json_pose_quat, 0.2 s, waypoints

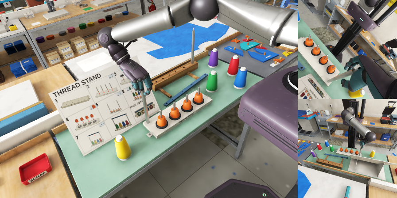R 479 310 219, 0 0 -100, -91 -41 0, 30, tips 15 24 124, 24 69 125, 6 69 125, -10 40 66, -22 39 60. Base. Camera -110 528 690, 71 -29 -64, -46 -88 -11
{"arm": {"position": [0.479, 0.310, 0.219], "rotation": [0.000, 0.841, -0.542, 0.002], "gripper": 0.030, "thumb": [0.015, 0.024, 0.124], "index": [0.024, 0.069, 0.125], "middle": [0.006, 0.069, 0.125], "ring": [-0.010, 0.040, 0.066], "little": [-0.022, 0.039, 0.060]}, "base": [0.000, 0.000, 0.000]}

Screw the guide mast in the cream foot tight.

{"arm": {"rotation": [0.002, 0.841, -0.542, 0.003], "gripper": 0.017, "thumb": [0.015, 0.031, 0.124], "index": [0.024, 0.061, 0.125], "middle": [0.006, 0.062, 0.125], "little": [-0.021, 0.039, 0.059]}, "base": [0.000, 0.001, 0.000]}
